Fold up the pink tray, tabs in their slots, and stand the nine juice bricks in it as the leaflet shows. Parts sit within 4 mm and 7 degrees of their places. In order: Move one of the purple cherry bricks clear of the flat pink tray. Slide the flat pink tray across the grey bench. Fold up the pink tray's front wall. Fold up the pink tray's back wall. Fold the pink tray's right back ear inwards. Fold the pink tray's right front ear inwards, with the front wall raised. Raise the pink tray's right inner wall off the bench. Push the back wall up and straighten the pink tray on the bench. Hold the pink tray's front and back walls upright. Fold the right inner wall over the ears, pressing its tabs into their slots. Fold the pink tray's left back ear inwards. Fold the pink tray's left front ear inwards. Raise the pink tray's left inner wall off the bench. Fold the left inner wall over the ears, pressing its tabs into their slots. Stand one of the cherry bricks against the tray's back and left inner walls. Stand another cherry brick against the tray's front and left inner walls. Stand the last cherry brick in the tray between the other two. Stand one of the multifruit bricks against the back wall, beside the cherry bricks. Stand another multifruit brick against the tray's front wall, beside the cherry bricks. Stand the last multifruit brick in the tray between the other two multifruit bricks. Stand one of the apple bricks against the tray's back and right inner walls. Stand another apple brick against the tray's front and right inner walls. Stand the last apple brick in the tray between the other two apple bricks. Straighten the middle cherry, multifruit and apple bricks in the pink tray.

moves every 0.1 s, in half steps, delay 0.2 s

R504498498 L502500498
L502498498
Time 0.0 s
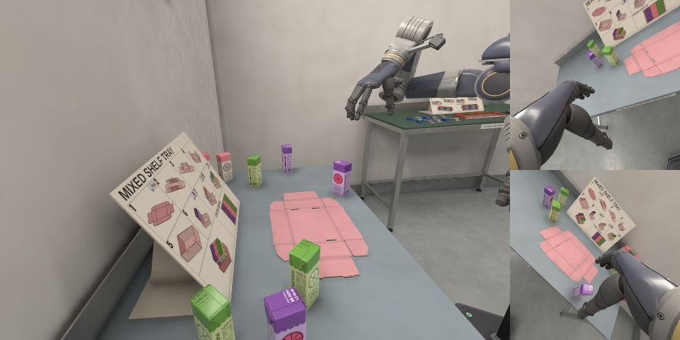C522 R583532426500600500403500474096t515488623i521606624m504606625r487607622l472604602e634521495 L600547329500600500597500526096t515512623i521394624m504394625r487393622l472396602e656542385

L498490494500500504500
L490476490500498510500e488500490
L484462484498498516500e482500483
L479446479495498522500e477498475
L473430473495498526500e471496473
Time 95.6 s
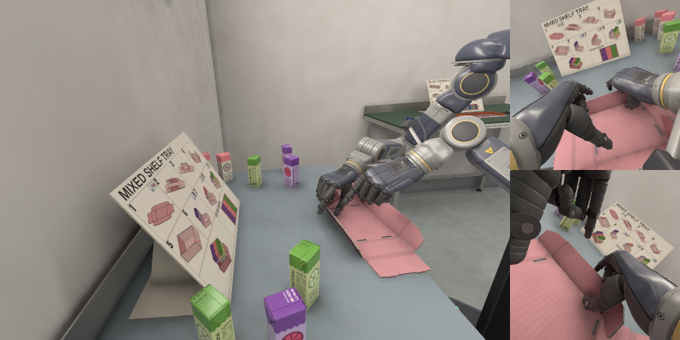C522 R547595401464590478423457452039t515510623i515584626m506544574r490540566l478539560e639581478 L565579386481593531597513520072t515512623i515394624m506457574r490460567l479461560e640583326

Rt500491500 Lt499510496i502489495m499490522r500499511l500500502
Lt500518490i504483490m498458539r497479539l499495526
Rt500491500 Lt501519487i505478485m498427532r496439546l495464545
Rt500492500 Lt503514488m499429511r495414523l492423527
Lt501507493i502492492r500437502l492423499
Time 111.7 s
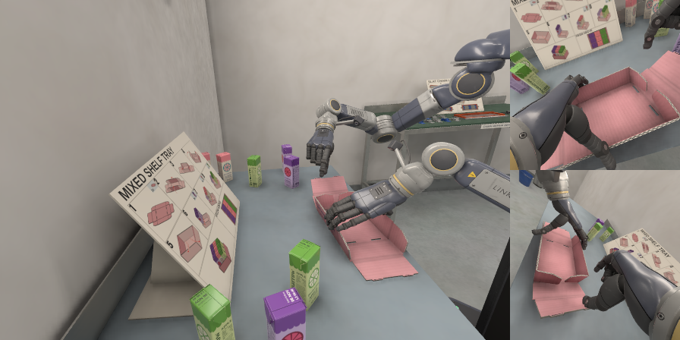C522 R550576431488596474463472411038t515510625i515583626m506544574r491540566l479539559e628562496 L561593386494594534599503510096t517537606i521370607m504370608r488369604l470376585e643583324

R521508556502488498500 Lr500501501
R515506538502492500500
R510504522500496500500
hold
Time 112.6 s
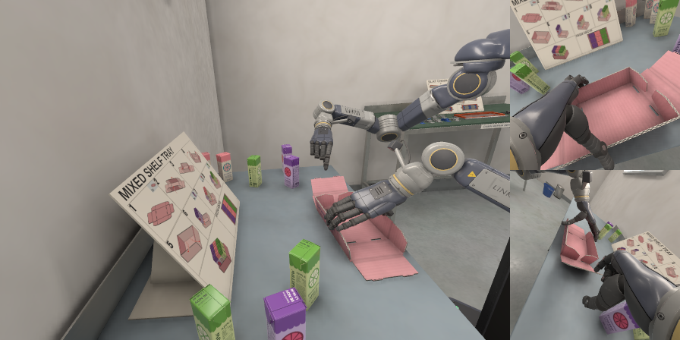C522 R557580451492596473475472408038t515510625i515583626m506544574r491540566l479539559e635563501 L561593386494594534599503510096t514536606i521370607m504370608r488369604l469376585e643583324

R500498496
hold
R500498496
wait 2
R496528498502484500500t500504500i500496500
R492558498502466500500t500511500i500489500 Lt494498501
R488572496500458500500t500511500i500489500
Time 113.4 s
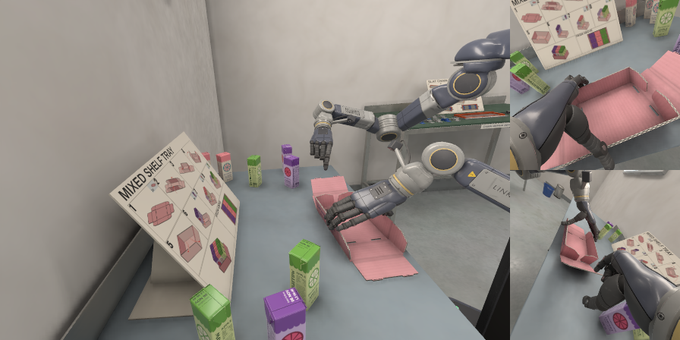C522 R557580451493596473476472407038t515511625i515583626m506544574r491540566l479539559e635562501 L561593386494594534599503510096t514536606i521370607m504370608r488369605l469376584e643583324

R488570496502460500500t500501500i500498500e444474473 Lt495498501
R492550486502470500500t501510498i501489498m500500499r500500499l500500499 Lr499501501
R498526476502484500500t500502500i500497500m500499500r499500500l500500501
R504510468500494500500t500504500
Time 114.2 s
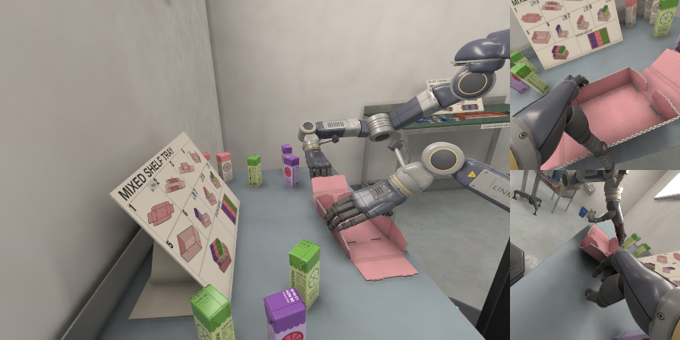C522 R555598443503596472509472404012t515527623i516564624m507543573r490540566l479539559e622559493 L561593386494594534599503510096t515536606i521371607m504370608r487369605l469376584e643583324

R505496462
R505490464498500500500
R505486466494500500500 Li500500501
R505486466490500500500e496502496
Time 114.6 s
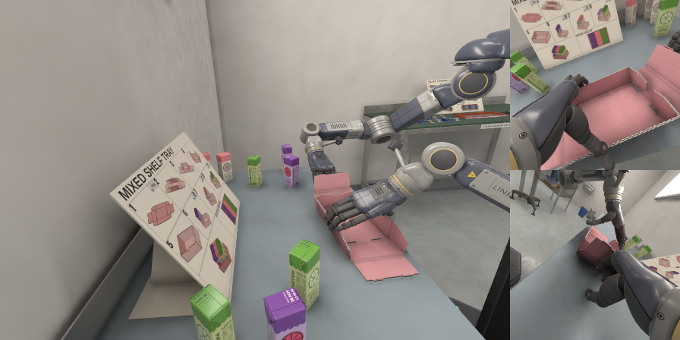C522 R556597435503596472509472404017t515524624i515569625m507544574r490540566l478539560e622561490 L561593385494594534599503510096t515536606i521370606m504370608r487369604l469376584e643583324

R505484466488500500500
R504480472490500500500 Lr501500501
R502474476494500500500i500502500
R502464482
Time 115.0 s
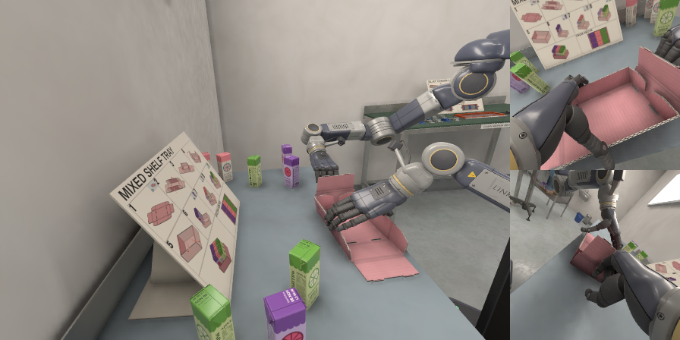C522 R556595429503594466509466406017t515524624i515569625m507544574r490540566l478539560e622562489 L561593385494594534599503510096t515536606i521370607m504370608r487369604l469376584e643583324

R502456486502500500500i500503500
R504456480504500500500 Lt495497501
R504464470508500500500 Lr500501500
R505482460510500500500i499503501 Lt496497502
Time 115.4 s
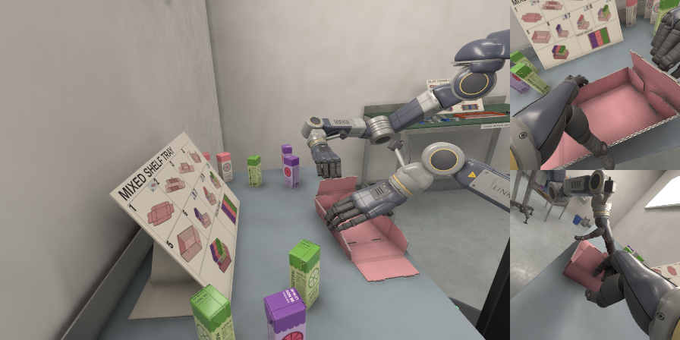C522 R556587425503593464509464407017t515524624i515568625m507544574r490540566l478539560e621561489 L561593385494594534599503510096t515536606i521370607m504370608r488369605l469376584e643583324

R505500456512500502500i499503501
R505514464512500502500e488492490
R504524474510500500500i499506501e492494494
R504530482514500500500i499507501
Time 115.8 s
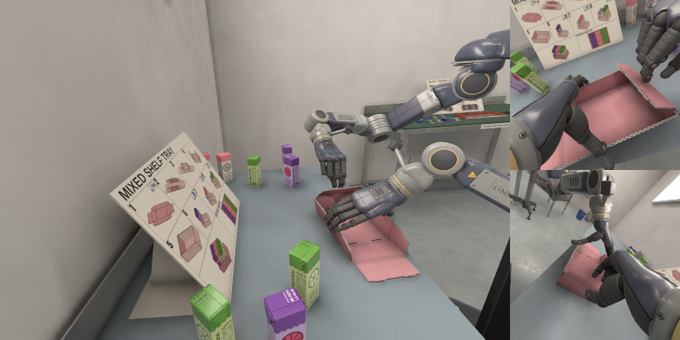C522 R557583417502596472509472404016t515524624i515566625m507544574r490540566l478539560e617559487 L561593385494594534599503510096t514536606i521370607m504370608r487369604l469376584e643583324

R502532488518500502500i499507501
R500530492526500502500 Lt497497502i500501500
R502530496536500505500
R502528496548500505500i501500500
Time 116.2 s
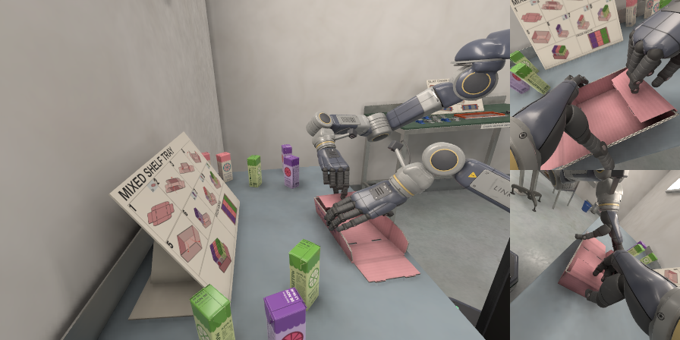C522 R558588414502598481509481402019t515524624i515572626m507544574r490540566l478539560e616557486 L561593385494594534599503510096t514536606i521370607m504370608r488369604l469376584e643583324

R502526494556500505500i501498500
R500522494554500505500
R500520498544500505500i500496500e467462465 Lt497497502
R500518504526502502500i500495500e482476482
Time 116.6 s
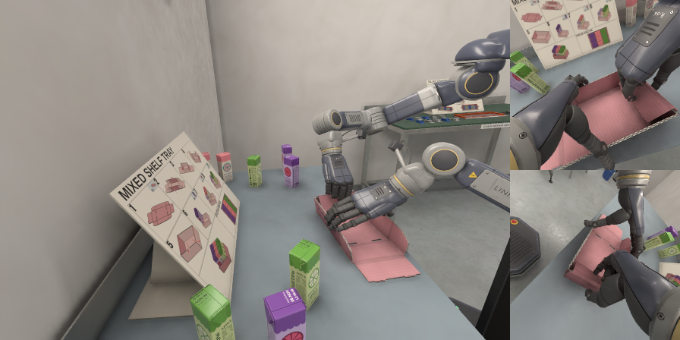C522 R558593413498598519510519402020t515524624i515574626m507544574r490540566l478539560e609550482 L561593385494594534599503510096t515536606i521370607m504370608r488369604l469376584e643583324

R500514510512502500500i500495500e494492494 Li499500501
R498512514506500500500t500501500i500497500
R498512514t500507499i501493499m500500499r500500499l501500499
Ri501492499m500500497r500500497l501500497
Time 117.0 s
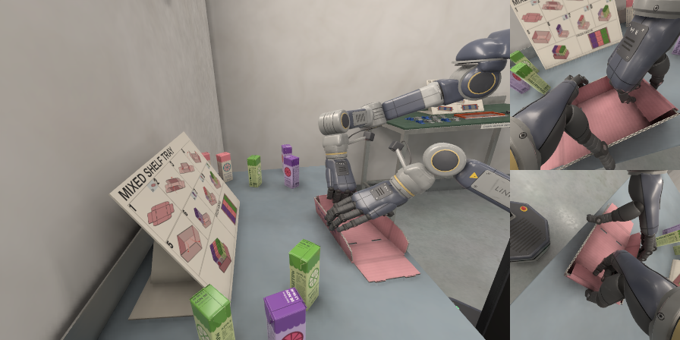C522 R558594412497594533509533406019t515524624i515572625m507544574r490540566l478539560e604544477 L561593385494594534599503510096t516537606i521370607m504370608r488369604l469376584e643583324

R500510510m500500498r500500498l501500498
R500504504t500502499i501496499 Li500501500
R502498498t500496500i501500500m500500501r500500502l500500501
R502498498t500494500i500503500m500500502l500500502
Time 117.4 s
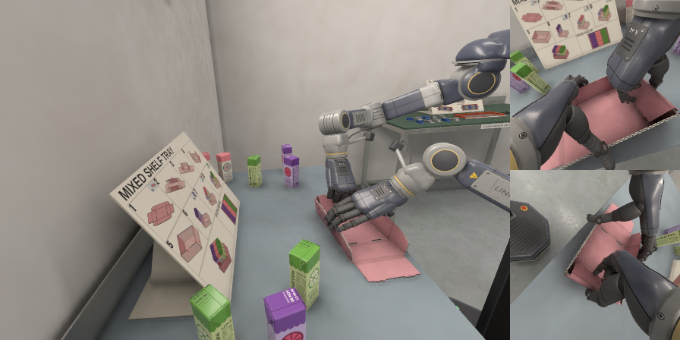C522 R558594412496594533509534406018t515525624i515572625m507544572r490540564l479539558e604544477 L561593385494594534599503510096t516537606i521370607m504370608r488369604l469376584e643583324

Rt500495500
Ri500503500 Lt496497502
Rt500499500i500503500 Li501501500
hold
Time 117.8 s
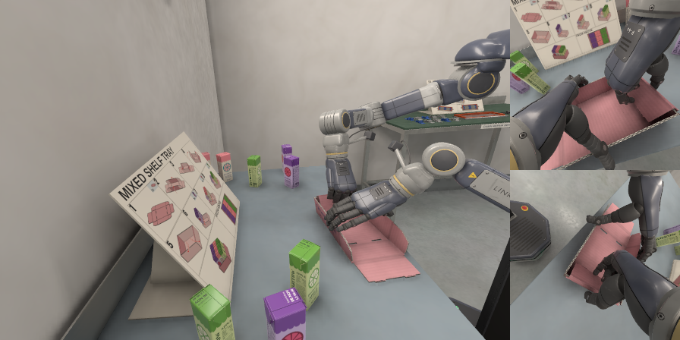C522 R558594412497594534509534407025t515519624i515574625m507544574r490540566l479539560e603544476 L561593385494594534599503510096t515536606i521370607m504370608r488369604l469376584e643583324

Ri500501501
Li500500501
Li500500501
R500502502
R500502504i500499500
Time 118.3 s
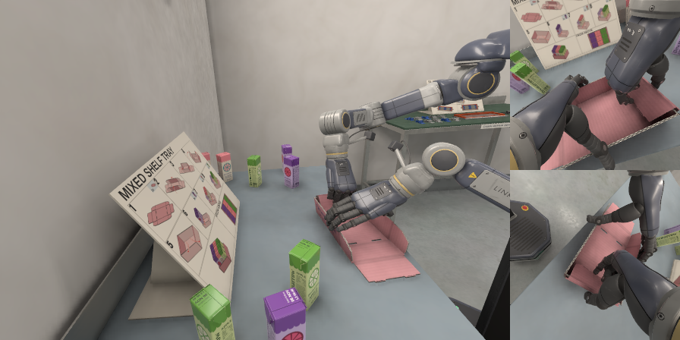C522 R558594412497594535509535407027t515519624i515576626m507544574r490540566l479539560e603544476 L561593385494594534599503510096t515536606i521370606m504370608r488369604l469376584e643583324

hold
hold
Ri500498499 Lt497496504i500502502m500502502r500501501l501502503
L502506500t499494506i500506505m500505505r500505504l502504505
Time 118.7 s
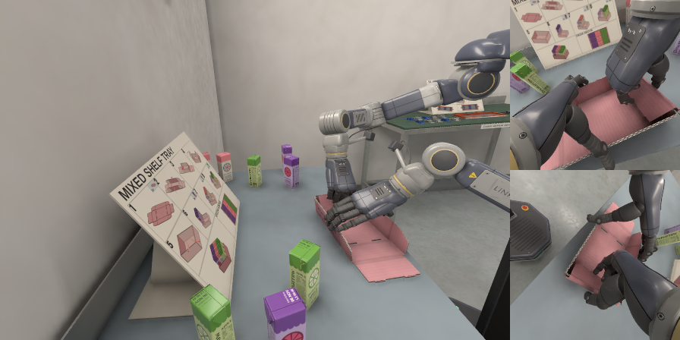C522 R558594412497594535509535407027t515519624i515576626m507544574r490540566l479539560e604544476 L561593385494594534599503510096t515536606i521370607m504370608r488369604l469376584e643583324

Lt499497504i500501501
Ri500498500 L500506500t499499500i500502501m500503502r499500500l501503503
Ri500498500 Lt498495502i500503502m500500499r499500500l501502502
Lm500499498
Ri500497500 Lt497493505i500503502m500501500
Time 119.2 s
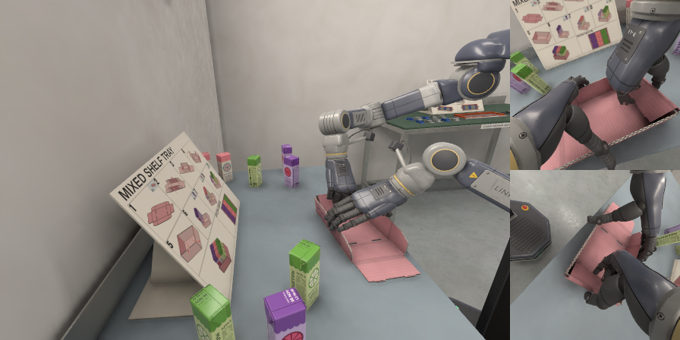C522 R558594412497594535509535407026t515519624i515576625m507544574r490540566l479539560e604544476 L560593385493594534599503510096t517535608i521372609m504373612r488372607l471380589e643583324

hold
Li500503502m500501501
L504508502
Lt497496502
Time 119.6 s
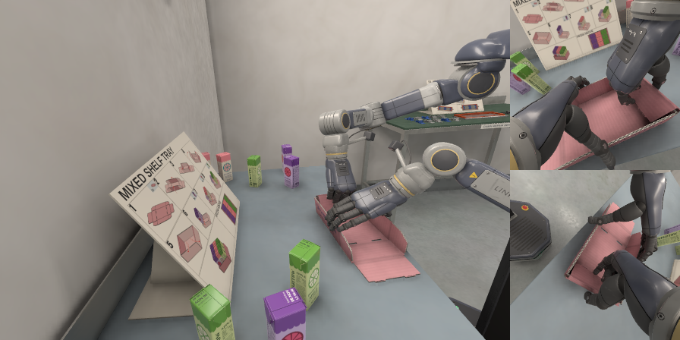C522 R558594412497594535509535407026t515519624i515575625m507544574r490540566l479539560e604544476 L560593385493594534599504510096t517534609i521373610m504373611r487372607l471380590e643583324

Ri500497500
L506508502t498497502
L508510502
L510510502
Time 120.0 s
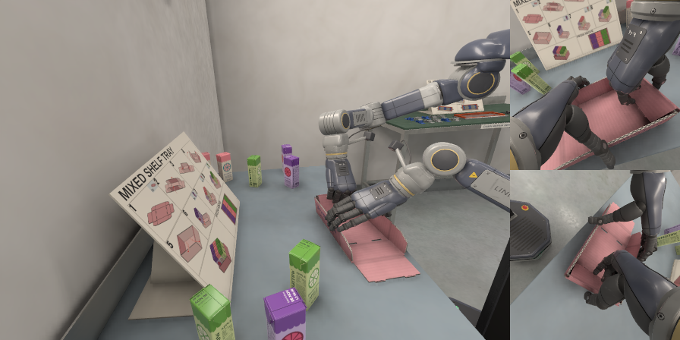C522 R558594412497594535509535407026t515519624i515575626m507544574r490540566l479539560e604544476 L560593385493594534599504510096t516533609i522373610m504374611r487372607l471380590e643583324

hold
L506510502t497498501
Lt497497502i500505503m500502501l500502503
hold
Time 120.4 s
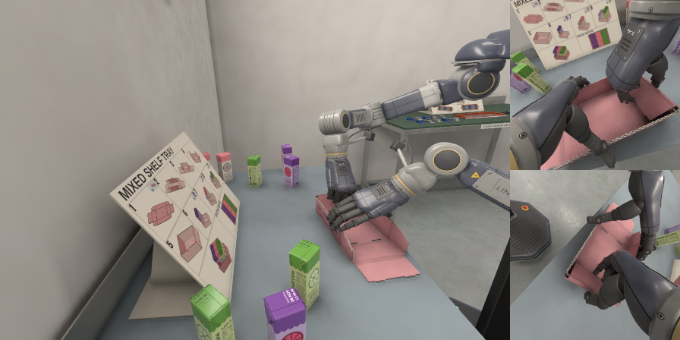C522 R558594412497594535509535407026t515519624i515575626m507544574r490540566l479539560e604544476 L561593385493594534599504510096t517532610i522373610m504374611r487372607l471380590e644584324

hold
hold
Lt497497502
Rt500505500i500498500
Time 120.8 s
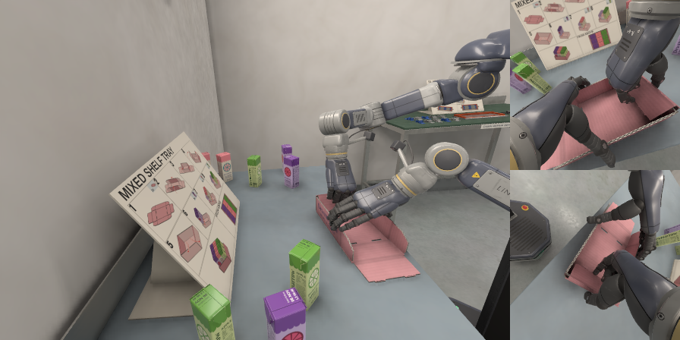C522 R558594412497594535509535407026t515519624i515575626m507544574r490540566l479539560e604544476 L561593385492594533599505510096t517532611i522375611m504375612r487372607l472382591e644584325

R498504502500498500500i500499500 Lm500501501
R496508504500496500500i500495499
R496510504t500505499i501491498m500500499r500500499l500500499 Li500504503l500502502
R496508504500498500500t501505499i501490499m500500498r500500498l500500498 Lm500502501
hold
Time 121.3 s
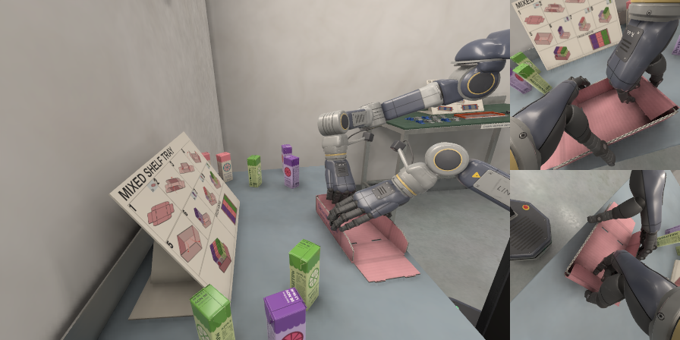C522 R557595413496594534510535407021t515523624i515574625m507544574r490540566l479539560e604544476 L561593385492594533599505511096t517531612i522375611m504375613r487372607l472382591e644584325

Rt500504499m500500498r500501498l501500498
Rt500504500i500494499
Rt500505499i501493498 Ll499502502
Rt500506499i501492498m500500498r500500498l500501498 Lm501501501
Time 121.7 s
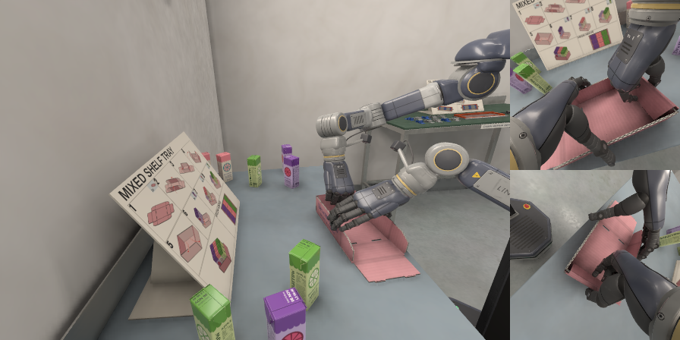C522 R557596413496594534511535407015t516526624i516568625m507544572r490540564l478539558e604544476 L561593385492594533599505511096t517531612i522376612m504376613r487372607l472382592e644584325

Rt500507498i501492498m500500497r500500497 Lm501502501
Rt500506499i500494499m500500497l500500498 Li499503501l499501501
Rt500503500i500498500m500500497r500501497l500501498
Rt500501500i500501500m500500497l500501498 Lt498498501
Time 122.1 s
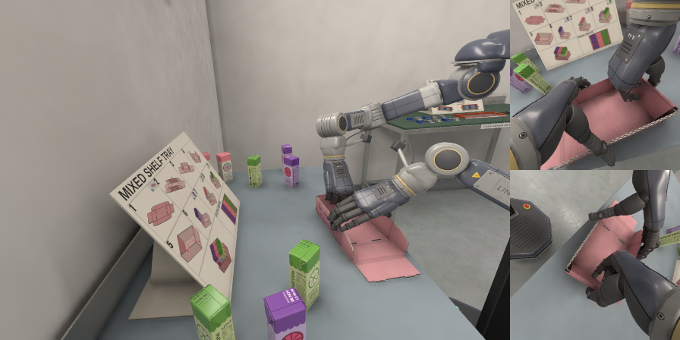C522 R556596413496594534511535407011t516528623i516564624m507544570r490541562l479540556e604544476 L561593385492594533599505511096t516531612i522376613m504376614r487372607l472382592e644584325

Rt499500500i500502500m500501499r500501499 Li500502501m500501501
Rm500500501r500500501l501499501
Rt500499500i500501501m500500503r500500502l501499502
Ri499501501m499500503r500499503l501499502
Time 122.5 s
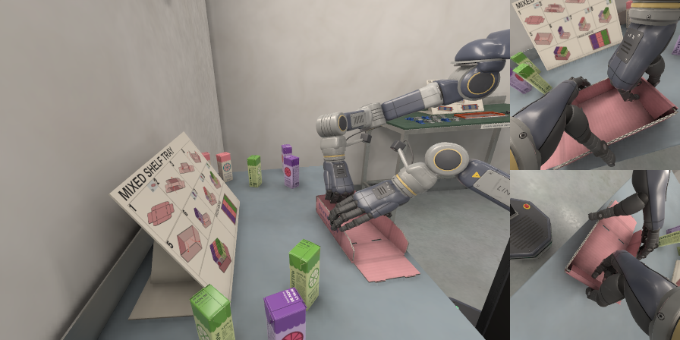C522 R557596413496594534511534407012t515528624i516565624m507544566r490542559l478541553e604544476 L561593385492594533599505511096t516531612i522377613m505377614r487372607l471382592e644584325

R502500500498500500500t501508498i501494499m499500503l500500502
R502500504496500500500t502520494i503482494m500500501r500500501l500500501
R500500506492500500500t502520494i503481494m500500499r500501499l500500499
R502500504490500498500t502519494i502484494m500500498r500501498
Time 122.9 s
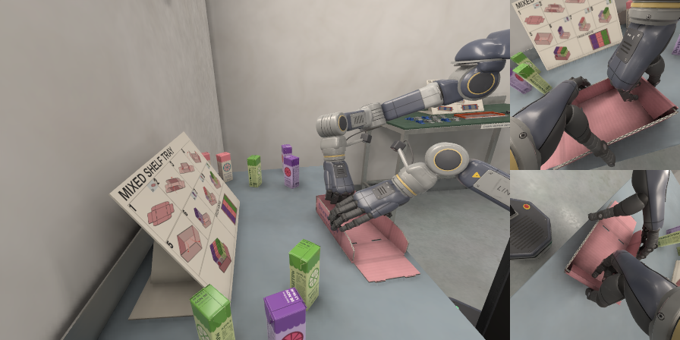C522 R557596413496594534511534407014t515526624i515566625m506544569r490541561l479540555e604545476 L561593385492594533599505510096t517531612i522377613m505377614r487372607l471382592e644584325

R502500502490500498500t502518494i501490496m500500498 Ll499500500
R500500502492500500500t502519494i501489496r500500498l500501499
R502500502494500500500t502519493i502486495m500500499 Li500501501
R502500500496500500500t502520492i502483493m500500499 Lt498497502
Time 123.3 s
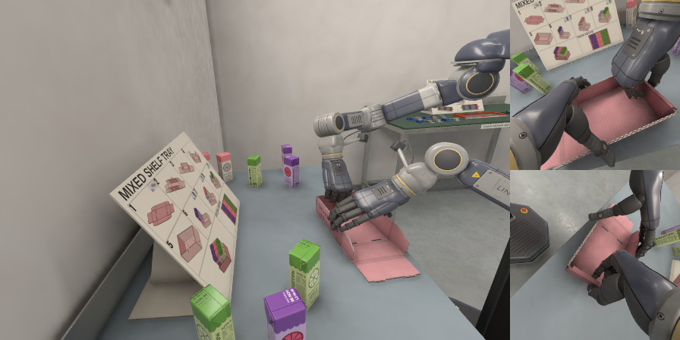C522 R556596414497596528511528405000t516535622i517555622m506544568r490542560l478540555e606547478 L561593385492594533599505510096t516531611i522377613m505377614r487372607l471382592e644584325

R500500500t503521492i503480492l501500499
R500498500t504523491i504479491m500501499 Li500502502
R500498502t504525490i504478490m500501499r500501499 Lt498497502i500503502m500502501
R502496502t503526489i503475488l500500499
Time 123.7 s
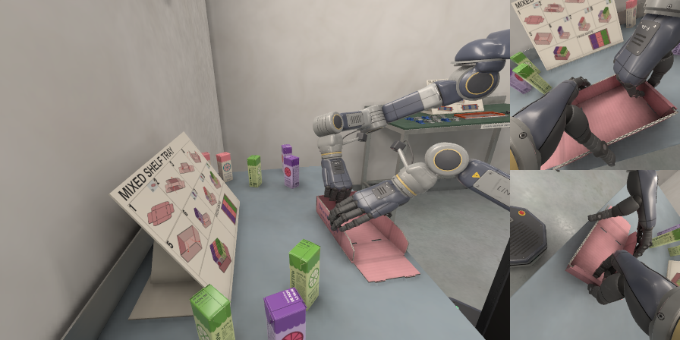C522 R557596415497597524511525404000t515537622i516556623m506544567r490541559l478541554e606547479 L561593385492594533599505510096t517531612i522377613m505377614r487372607l471382591e644584325

R502496504t503527488i504474487m500500499 Li500502500m499501500
Rt504527487i505472486r499500499 Lt497498501i500501500m499500500
R500498502t504528486i505471484m500500499 Lm500499500
hold
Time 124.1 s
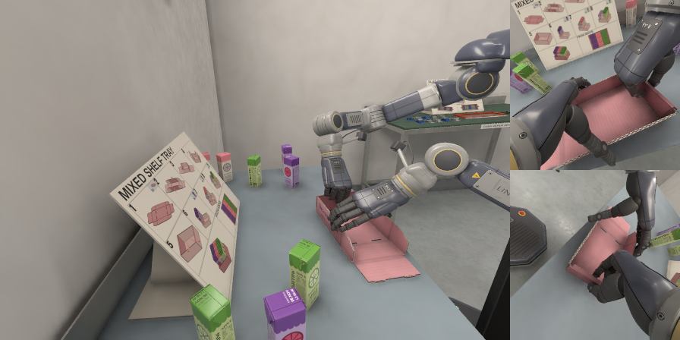C522 R557595415497597524511524404000t516538623i517557625m506545566r490542558l478541553e607547480 L561593385492594533599505510096t517531612i522377613m504378615r487372607l471382591e644584325

Rt505529485i506469483m500500499r500501499l500501499 Lt498498501l500501501
Rt505530484i506468482
Rt505531483i506468481m500500499
R500498500t503518492i503481491 Li500501501l499501501
R500500498t500502500i500498500m500500501
Rt500499500i500501500m500500501r500499500 Lt498499501
R500500498t500498500i500503500l500499501
Rt500497499i500503499
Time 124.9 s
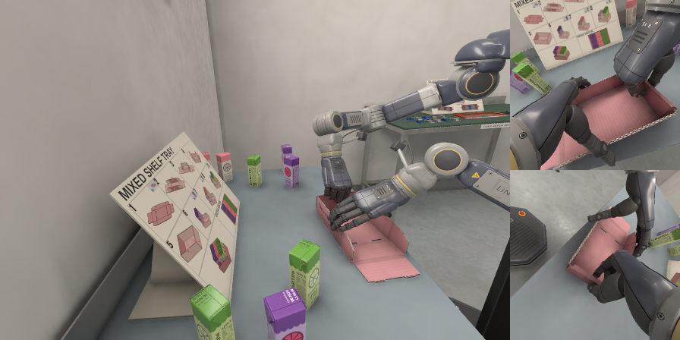C522 R557595415497597524511524404000t516537623i516557625m506545564r490543557l478542552e607547480 L561593385492594533599504510096t517531612i522377613m504377615r487372607l472381591e644584325

Rt500492500i500507500m500500502r500499502l500500501 Li499501500l500501501
Rt499489500i499511500m500499505r500499504l500500503
Rt500491501i499511501m500500504
Ri499509501m500500506l501498505 Li500501501
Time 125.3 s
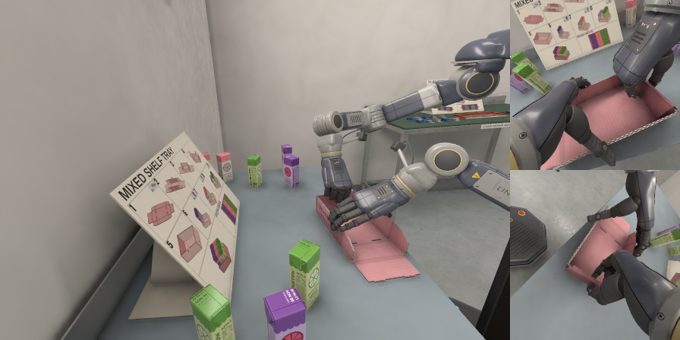C522 R556595415497597524511525404005t516534623i516561624m507545565r490542557l478541552e606547479 L561593385492594533599505510096t517531612i522377613m504377615r487372607l472382591e644584325

Rt500499501i499505501m500500505r500500502
Ri499502500r500500502 Lt497498501
Ri499499500r500500502l501500502
Rr500500502
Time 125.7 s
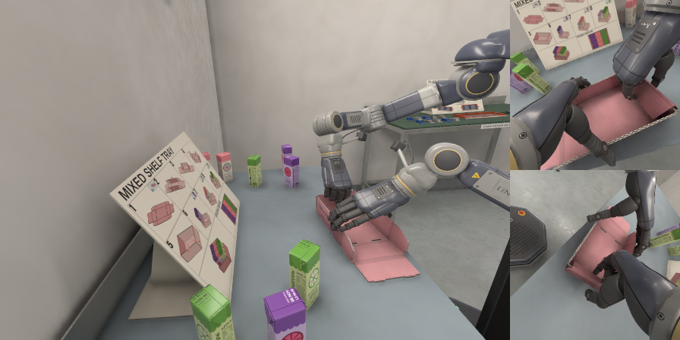C522 R556595415497597525511525404021t515524624i515575626m507544571r490541561l478540557e606547479 L561593385492594533599504510096t517531612i522376612m504377615r487372607l472381591e644584325

R502500500496500500500t500505500i501500500m500500501r500499503 L502508502
R502498502488500498500i501499500 L500508502
R500498504482500498500 L498508502t498499501
R500498504478500498500t500504500 L498508502
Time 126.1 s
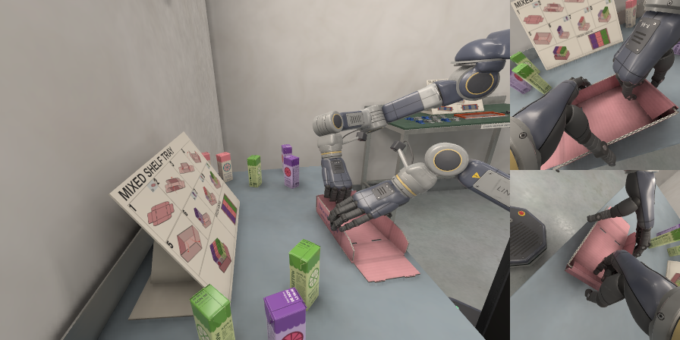C522 R557595415497597523511523403020t515525624i515575626m507544574r490541564l479539559e607548480 L561593385492594533599504510096t517531612i522376613m504377615r487372607l472381591e644584325

R500498504478500498500t500504500 L498508502m500500499
R500498504480500498500
R500498504484500498500t500503500 Lt498499500
Rt500504499i500494499
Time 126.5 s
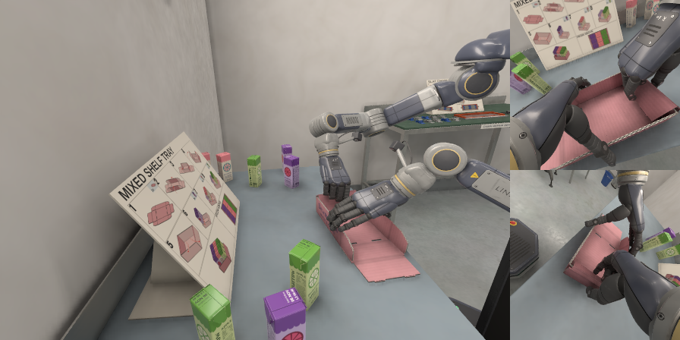C522 R556595415499600508512508401015t515531624i515576626m507544574r490540566l479539559e610552482 L561593385493594533599504510096t517531612i522377613m504377614r487372607l472382591e643584324

R502498500498500500500t501519493i502478495m500500497r500501498l500500498 Lt497498501
R502500500t503532485i504465488r500500497 Lt497496503m500500501l500502502
Rt505537480i506465485m500500497r500500497l501500497 Lt498495503i499503501l500501501
Rt505536480i504478491m500500497r500500497
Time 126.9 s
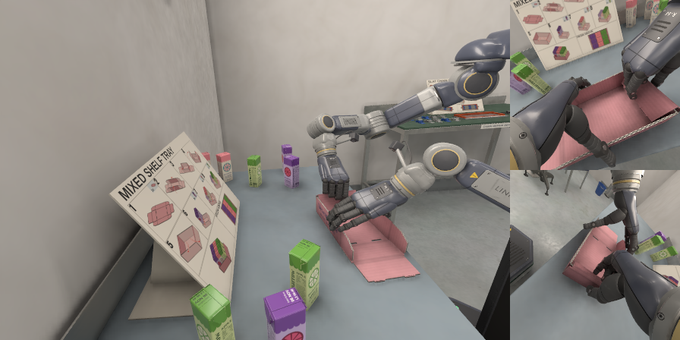C522 R556594415500600501512501401010t515533624i515571625m506544574r490540565l479539559e612554483 L561593385493594533599504510096t517532611i522377613m504377614r487372607l472382591e643584324

Rt505539478i503482492m500500497r500500497l501501498 Lt498496502i499502501
Rm500500497r500500497l500500498 Lt498497502i500501501
Rt505536480i503480491m500500497r500500497l500500498
Ri501478489m500500497l500500498 Li500501501
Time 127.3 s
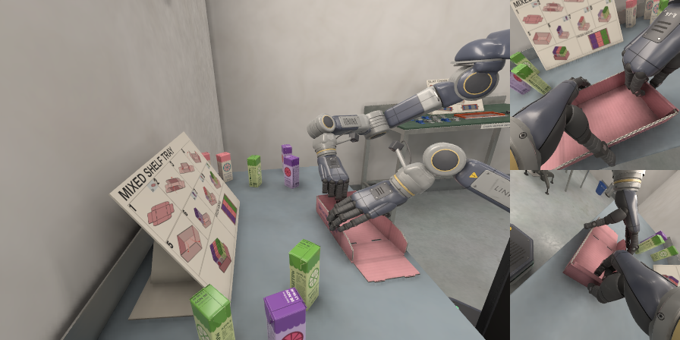C522 R556595415500600501512501401000t516538623i516557622m506547570r490540562l479539556e612554483 L561593385493594533599504510096t517531612i521378613m504377615r487372607l472382591e643584324

Rt504533481i501477489r500501497l500501498 Lt499498501
R504502494
R504510494i504478490m500499498l500501498e498498500 Li500501500
R504520496 Lt499499501m500500499
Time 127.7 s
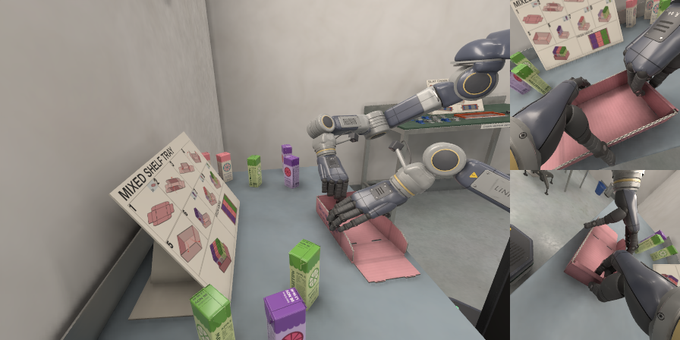C522 R556595416500600501511501401000t515541622i516559622m507546566r490540558l479540553e612554483 L561593385493594533599504510096t516531612i521377613m504377615r487372607l471381591e643584324

R504528498m500499498r499501499l500501499
R504534498t504531483i503475487
R504542500 Lt499497501
R504548502m500500499r500502499 Lt499496502i500502502m500501501
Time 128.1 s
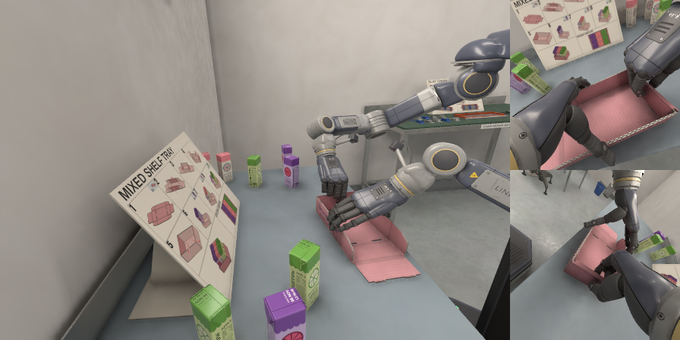C522 R556595416499600499511500401000t516542622i518559623m507545564r490541557l478541551e612554484 L561593385493594533599504510096t516531612i521377613m504377614r487372607l471381591e643584324

R504554502 Lt499495503i500503502
R504556504 L500510502t498494504
Lt498496502
Lt498498501
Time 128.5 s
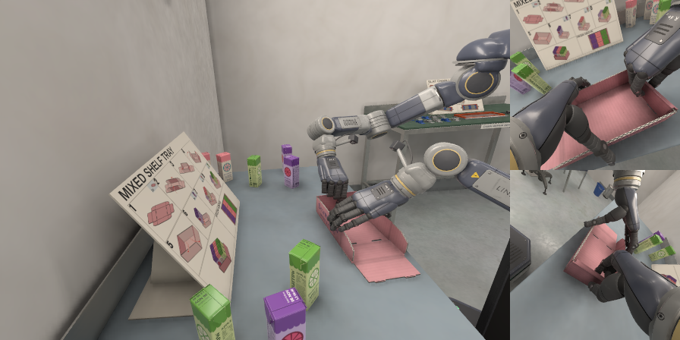C522 R556596415498600499511499401000t516540622i518557621m507547561r490543556l478542551e612554483 L561593385493594534599504510096t517530613i521377613m504378614r487372607l471381591e643583324

Lt498499501i500501501
Lt498500500i500501500
Lm500499500
Lt498499501
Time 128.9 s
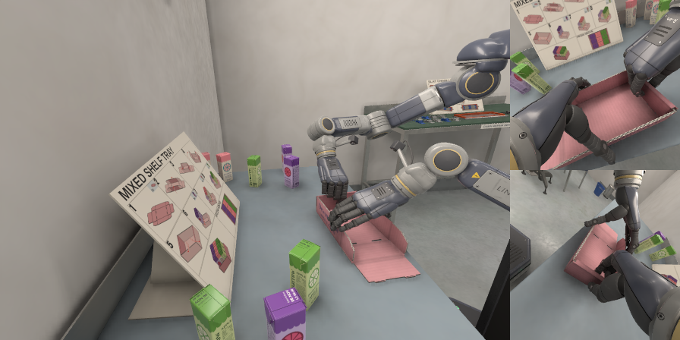C522 R556596415498600499511499401000t516540622i518557621m507547561r490543556l478542551e612555483 L561593385493594534599504510096t517529613i522378614m504378615r487372607l472382591e643584324

R504544504t502519492i501487495m500499501
R504532502t500502500i500499500m500500501 Lt498499501
R504520498t500499500i500501500
R504506498t500498500i501502501m500500501 Lt498499500
R506496498t500498499i500504500
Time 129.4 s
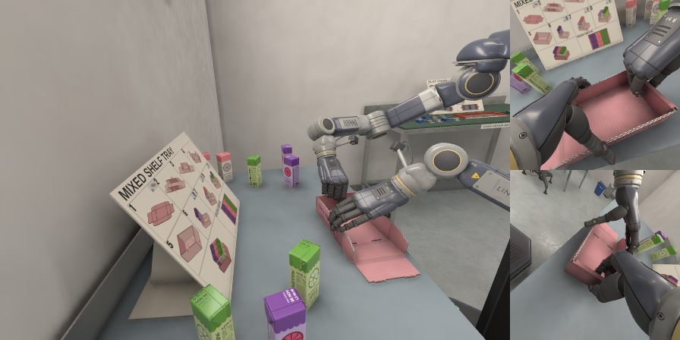C522 R556596415499600500512500401000t516539623i517558622m507547561r490543556l478542551e612555483 L561593385493594533599504510096t517530613i522378613m504377615r487372607l472382591e643584324

R504492498t500492500i500507502m500499503r500499502l500499501
R504492498t500487500i498511502m500499506r500498504l501498503
Rt500489501i498508502m500497508r500497505l501498506
R502498500t500495501i499503501m500500506r500499506l500500504
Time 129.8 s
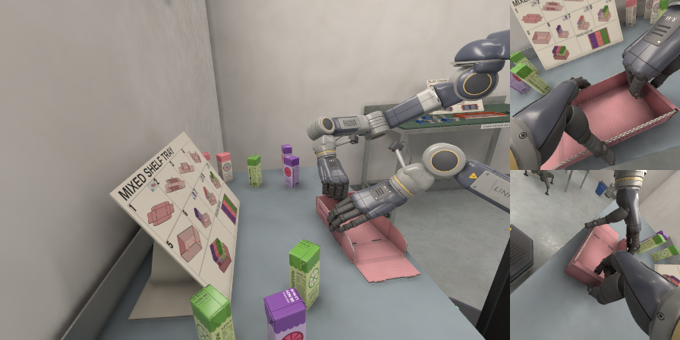C522 R556596415500600501512501401006t515534623i517562622m507546562r490543556l478542551e612554483 L560593385493594533599504510096t516530612i522379613m504377615r487372607l472382591e643584324

Rt500499501i499500501m500499505r500500503l500500502
Rr500500502l500500502
Rm500500503r500500502
Rm499500504
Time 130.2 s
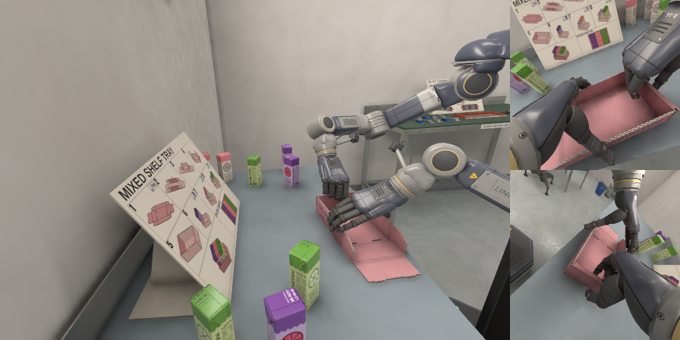C522 R556595415500600500512500401019t515524624i516570625m507545570r490541562l478540556e612554483 L561593385493594533599504510096t516530612i522379613m504377615r487372607l472382591e643584324

R502494498508500500500m499500504r500500502l500500501
R502476494522500502500m499500505r500500502
R500458496524500502500m500500503l501500501e472452494
R500448510508500502500m501500500
